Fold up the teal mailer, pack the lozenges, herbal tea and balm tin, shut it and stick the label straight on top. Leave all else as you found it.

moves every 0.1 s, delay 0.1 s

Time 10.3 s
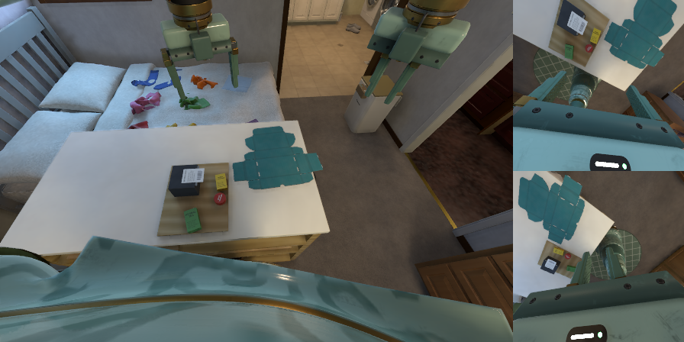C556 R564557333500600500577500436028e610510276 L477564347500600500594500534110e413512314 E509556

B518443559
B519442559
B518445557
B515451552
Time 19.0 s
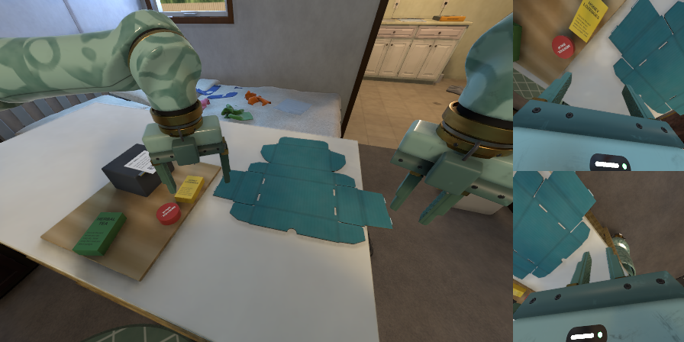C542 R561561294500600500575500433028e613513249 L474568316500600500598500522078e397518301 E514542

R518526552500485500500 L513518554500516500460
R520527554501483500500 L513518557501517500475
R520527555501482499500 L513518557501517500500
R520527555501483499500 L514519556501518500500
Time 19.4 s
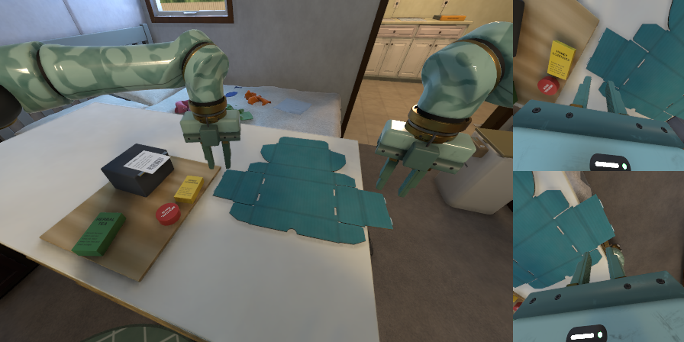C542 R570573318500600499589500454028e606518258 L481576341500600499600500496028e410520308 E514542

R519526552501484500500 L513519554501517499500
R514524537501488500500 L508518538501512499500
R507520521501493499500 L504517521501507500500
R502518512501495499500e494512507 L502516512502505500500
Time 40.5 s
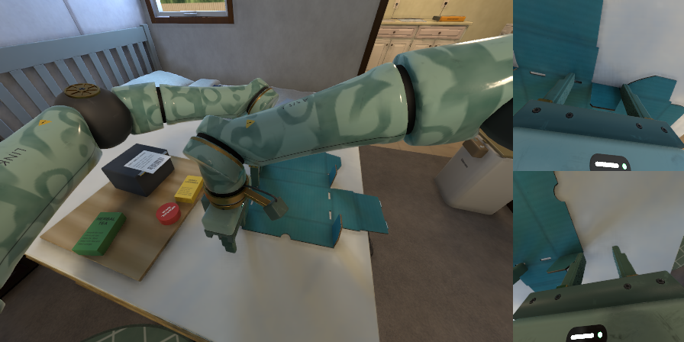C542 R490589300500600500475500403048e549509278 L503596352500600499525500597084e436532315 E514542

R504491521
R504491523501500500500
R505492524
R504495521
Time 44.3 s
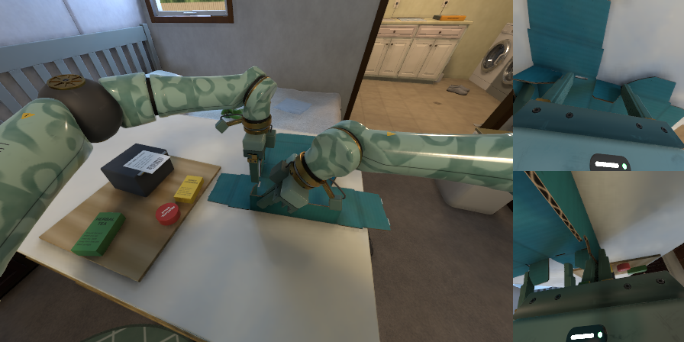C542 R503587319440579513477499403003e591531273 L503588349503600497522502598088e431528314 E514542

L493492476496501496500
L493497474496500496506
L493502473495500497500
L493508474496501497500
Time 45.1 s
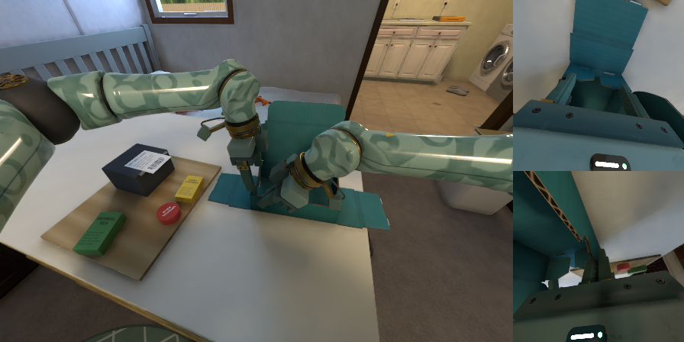C542 R503587320440579514477500403003e591531274 L500583335515599498522499598078e418529313 E514542

R499502503500502500531
L497516494496500502492
hold
hold
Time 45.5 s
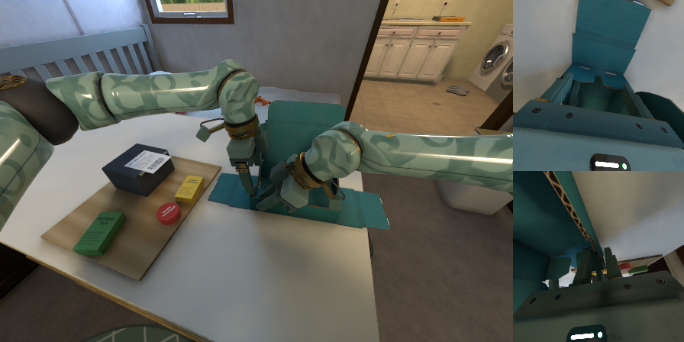C542 R503587321440579515475500403034e592531274 L500583335515599497522499598080e418529313 E514542

R500499500
R507490499e518496488
R516480498500499499500 L497514499498500501489
R526477497503492495500
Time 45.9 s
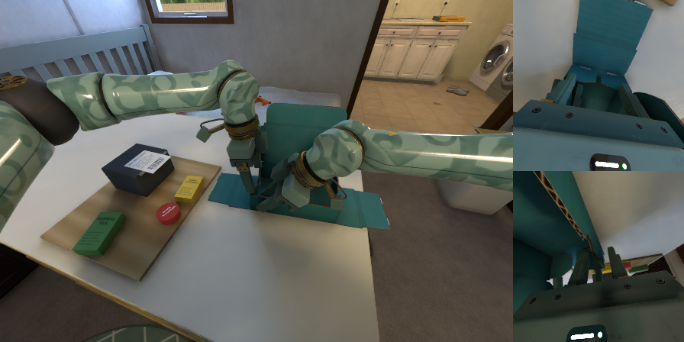C542 R506584321440579516475500403034e594528272 L500584334515599496522500598071e418529313 E514542

R534480496507485490500 L497514500498501502495
R541487496510476484500 L497513501
R545494496513469480500
R546498497514465478500 L497513500500500501500
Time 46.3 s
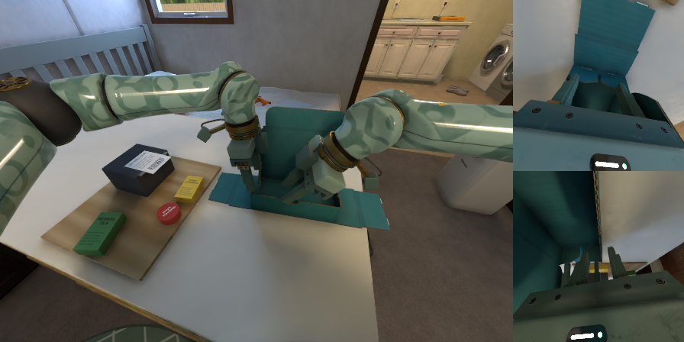C542 R519577319449585512495511401034e599522267 L500584335514599495522502598069e418529313 E514542

R547498497515465477500
R547498497515465477500 L497513500
R547498498514465477495
R549503502512467479500
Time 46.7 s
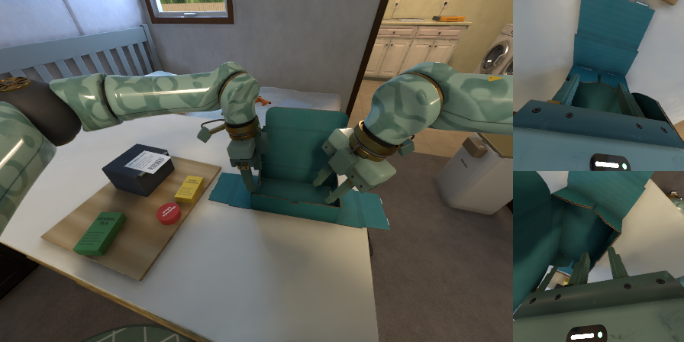C542 R542575317475596513554525420034e603512259 L500584335515599495522501598068e418529313 E514542

R551508507510470481483
R553515513506475484500
R555520519503478486490
R556523521501479487500e511513493
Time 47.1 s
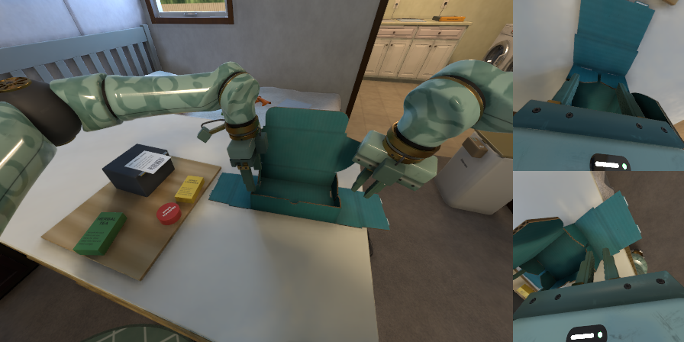C542 R561578319492598519584517449017e607510255 L500584335515599495522501598068e418529313 E514542

R554525520501480488495
R541529516501484490500
R525533511501490493500
R507528507501495496500
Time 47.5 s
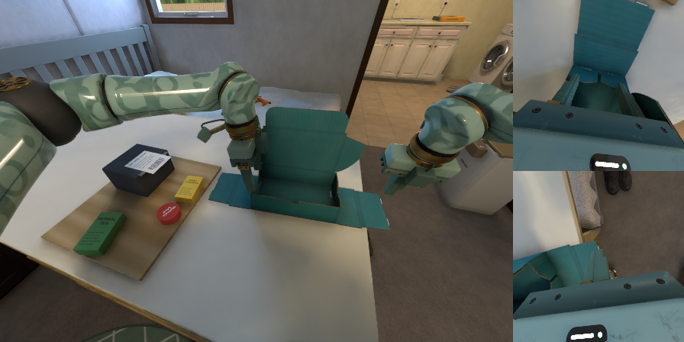C542 R584589327503598520597502476000e610516254 L500584335515599495522501598068e418529313 E514542

R495518504
R490509503
R489504502
hold
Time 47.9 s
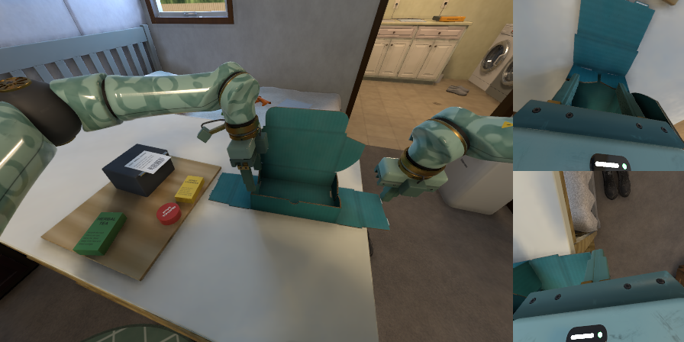C542 R584596329505598521598500478000e609518256 L500584335515599495522501598068e418529313 E514542

R492501501
hold
hold
hold
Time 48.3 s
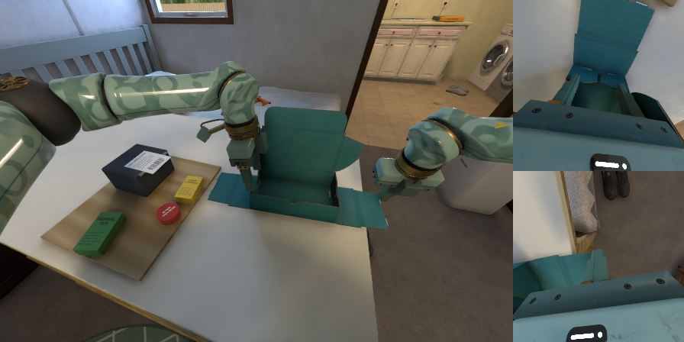C542 R583596329506598521598499478000e608518257 L500584335514599496522501598067e418529313 E514542

R494496500501500505500
R493491500502501511500
R492489499504501520500
R490490500505500528500
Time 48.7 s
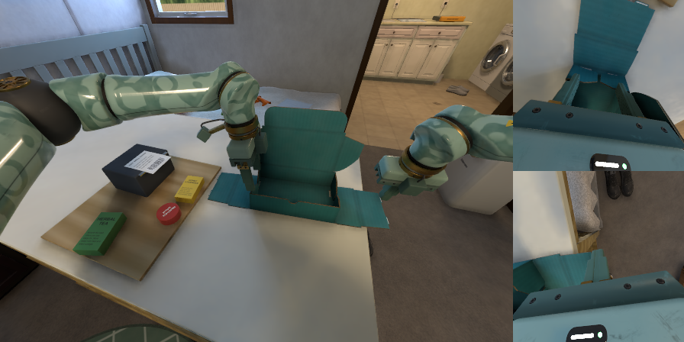C542 R583594329500598522597505477000e610518255 L500584335514599496522501598067e418529313 E514542

R488494500507500534500 L499513499
R485498502508500536500
R479504503506500530500
R474508505505500522500e506549494
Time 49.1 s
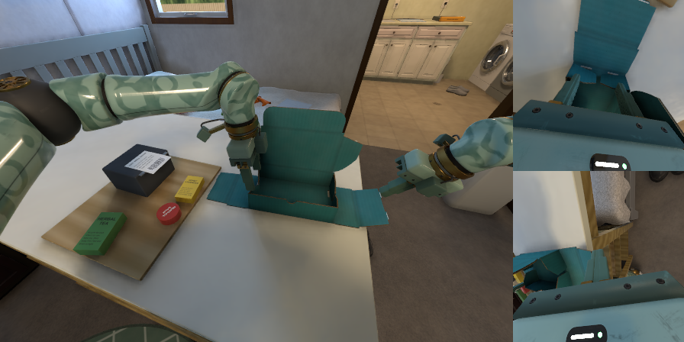C542 R580590329459586531585548480000e621530244 L500584335514599496522501598066e418529313 E514542

R478505505504501513500e503541496
R485501502e501523498
R484490502502502500500
R483483502503503496516
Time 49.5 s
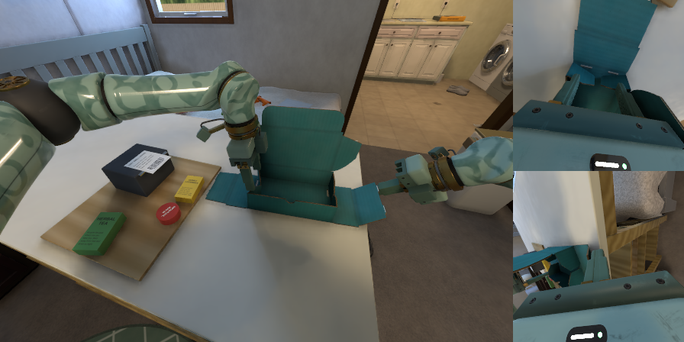C542 R573591331442573536573566483000e623542241 L500584335514599496522501598066e418529313 E514542

R481479503504504492500
R477480504504505489540
R474486505505506487530
R473492505506506486500
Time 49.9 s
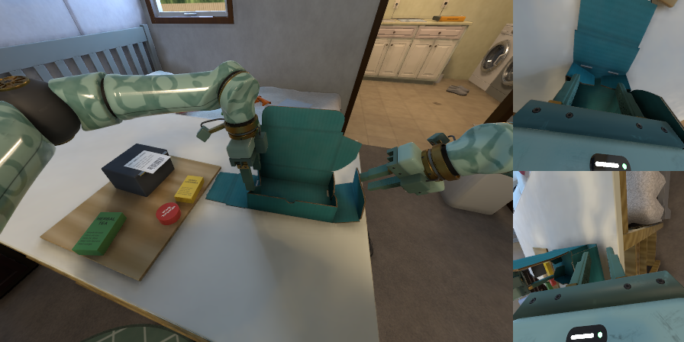C542 R567583332452576543578560482040e622536243 L500584335514599496522501598066e418529313 E514542

R470498506507505488500
R468502507506504491500
R471504506505504491500
R475504504506504488500 L498513499499500501507
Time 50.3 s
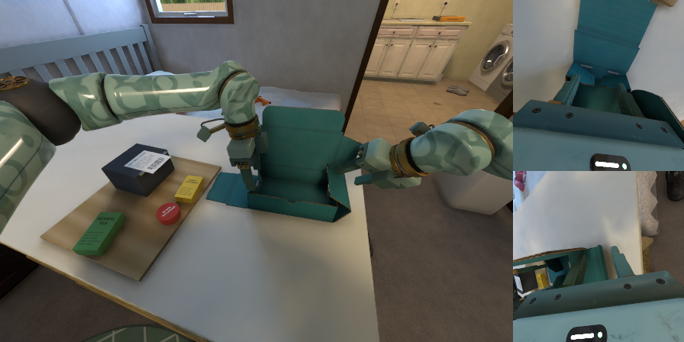C542 R556580335469578554586548480046e617530251 L500584335514599496522501598066e418529313 E514542

R480504503506503482500
R486505501506503478497
R492508501506503475500e478483517
R496513500505502475491e477485516
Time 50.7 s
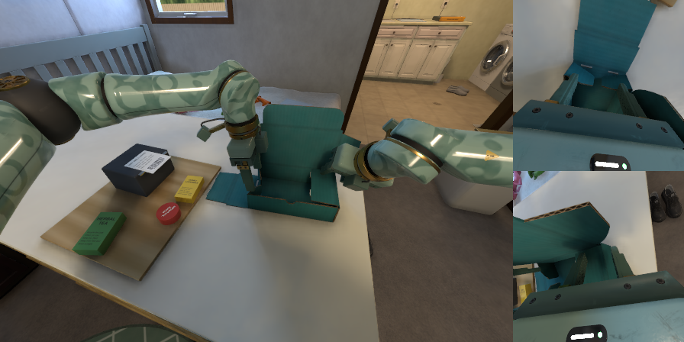C542 R548581336494577564594525478042e604522263 L500584335514599496522501598072e418529313 E514542

R500517500503501480500 L498514499
R503522499501501486495
R507521499499501493500
R509519499499500497471
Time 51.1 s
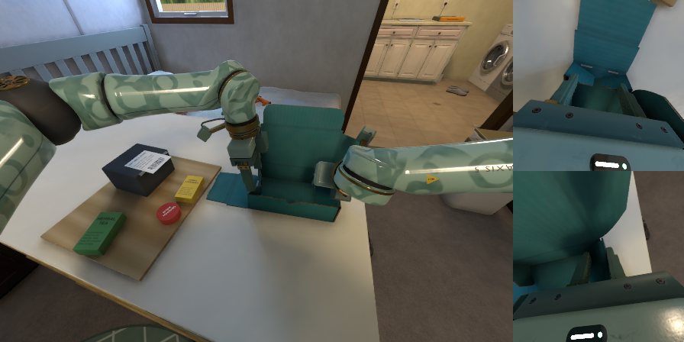C542 R548586336513573568597503477029e596519268 L500584335514599496522501598072e418529313 E514542

R508512499499500499500
R508512499
hold
hold
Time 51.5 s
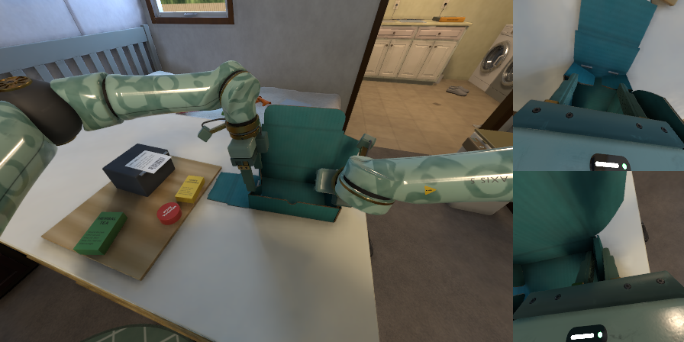C542 R550588335513572569598503478016e598520268 L501584335515599496522501598073e419529313 E514542

hold
hold
hold
R503514500498500500497
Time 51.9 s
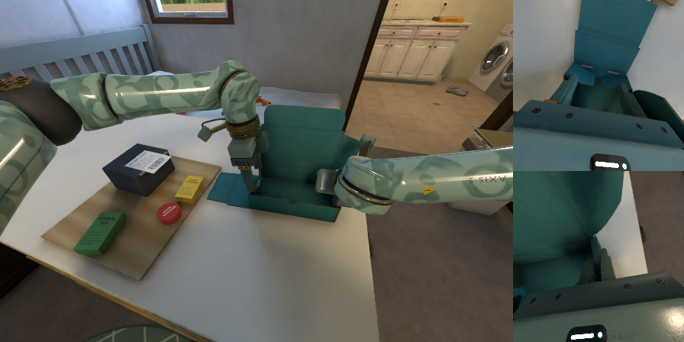C542 R551588335515572568597501478009e597520268 L500584335515599495522501598073e419529313 E514542

R504516500499500500500
R505519500500500500500
R506521499500501499504
R507523499500500499500
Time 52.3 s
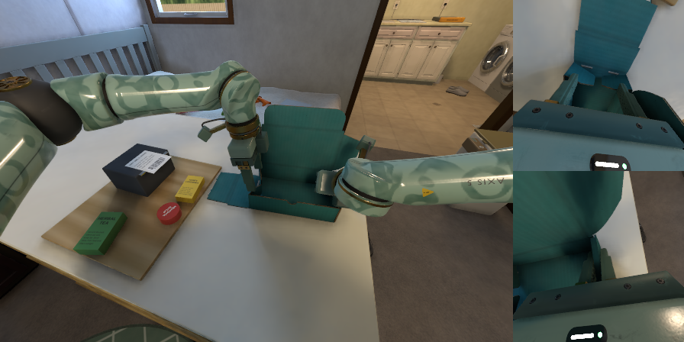C542 R551589335515571569597501477010e597521268 L501584335515599495522501598073e419529313 E514542

R506520500
R505516501
R505515501500500500500
hold
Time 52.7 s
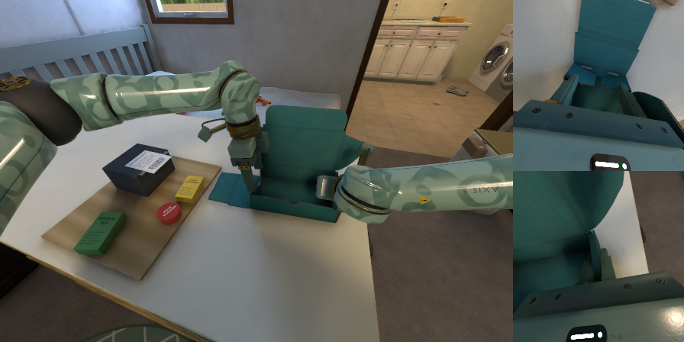C542 R552592335516571569597500477010e598522269 L501584335515599495522501598072e419529313 E514542

hold
R503510502501500499490 L497512500
R501507502502500499500 L498508500
R500506502 L498498499
R500505502 L496488499500502501500
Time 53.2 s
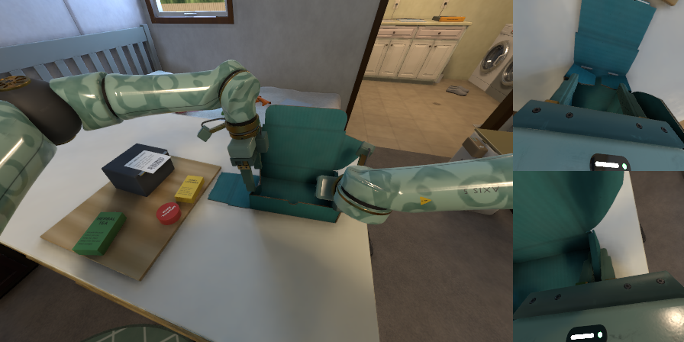C542 R551592334516571569597500477009e597522268 L500583335514599495522502598072e419529313 E514542

R502505502 L489484500503511501500
R505505501 L481487502506522502500
R508505500 L478496504509532503500
R510505499 L480502506511539503500
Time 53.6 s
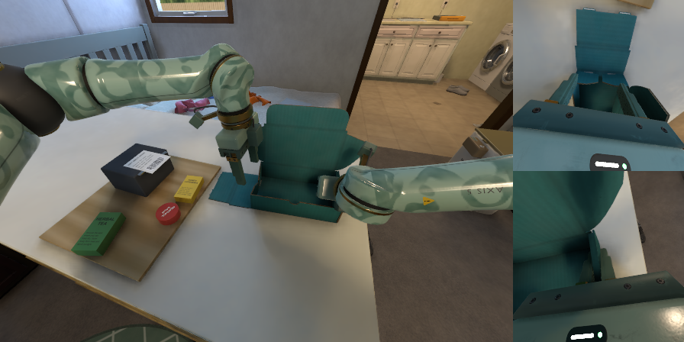C542 R553592334516571569597500477009e598521267 L494577335511599500548495587073e414523310 E514542

R511505498 L481505507511542503500
R511505498 L480506508511542504473
R511505498 L478512513511542506500
R511505498 L477517519510542507460
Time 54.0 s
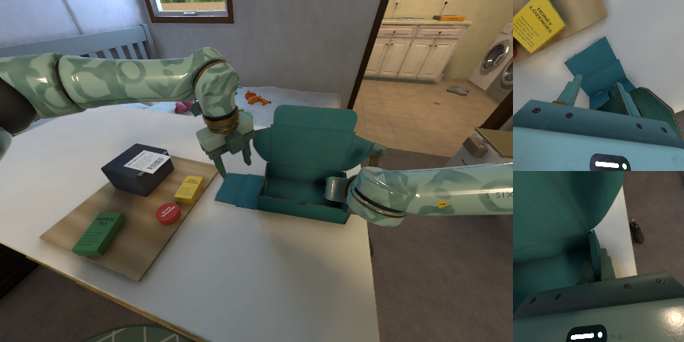C542 R557592333516571569597500477009e602521264 L486580339509599511590488542046e408522308 E514542

R509505499 L477520523509542509467
R506505500 L477522524508540509481
L482528519507532507500
L489533513504521505500
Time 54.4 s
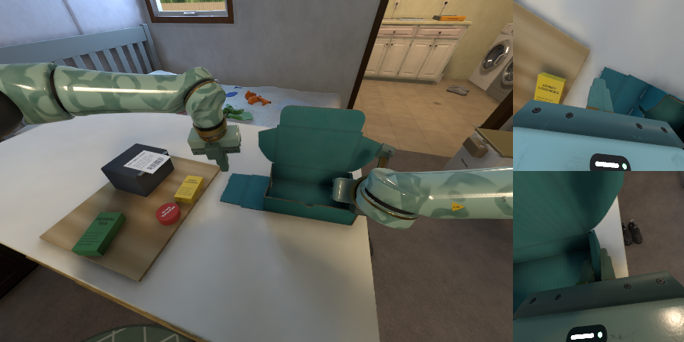C542 R560592332516571569597500477009e604521263 L479587348506598518599496491000e405523307 E514542

L498527506502510503500
L505518500
L508509497
L508504497500500500500
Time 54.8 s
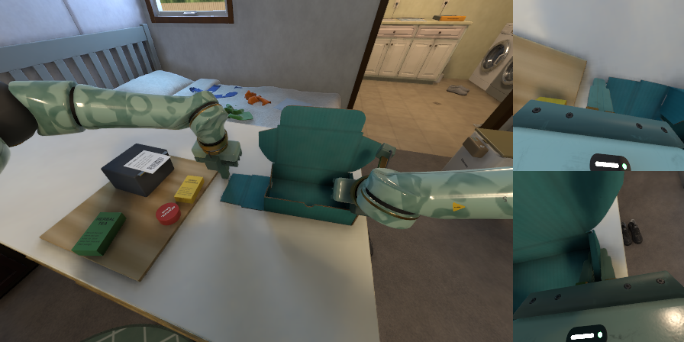C542 R560592332516571569597500478009e604522262 L479596350505598520597500478000e407527309 E514542

hold
hold
L504504498
hold
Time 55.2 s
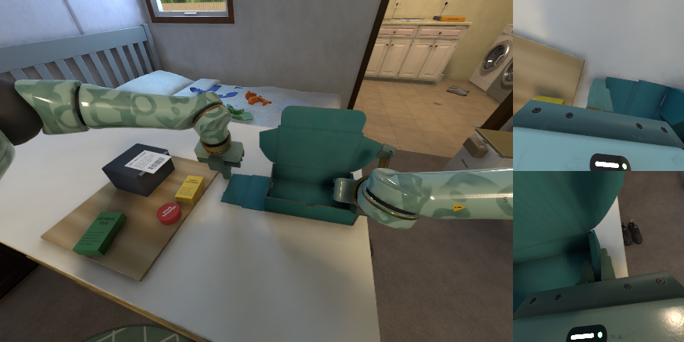C542 R560592332516571569597500478009e604522262 L480596350504598520597501477000e408527309 E514542

L504503498
L504499499499501494500
L503494500497501488500
L503491499495501479500
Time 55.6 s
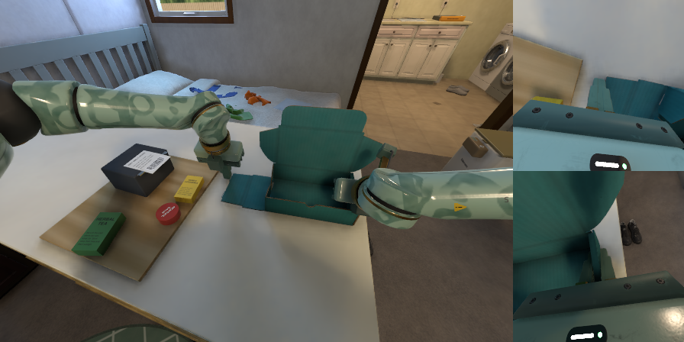C542 R560592332516571569597500477009e604521262 L480596350508598519597497477000e407527309 E514542

L504491498493501471500
L507494497492501465500
L510498497492500464500
L516504496493500470500
